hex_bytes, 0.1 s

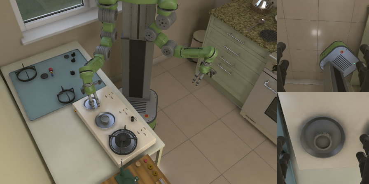R -280 1309 1079, 0 100 2, 56 2 -83, 126, tips 18 -74 147, 18 74 147, -18 73 147, -18 -74 147. L 518 1325 1308, 0 100 0, -81 0 -59, 126, tips 18 74 147, 18 -74 147, -18 -74 147, -18 74 147. Base. Camera 2235, 2 75 66, 100 -3 0

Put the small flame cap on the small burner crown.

7E871C7EF8037FE79418C8028378018007C88008007BE80080083E800800800800800800800000800800800800800800800800800800800800800800800
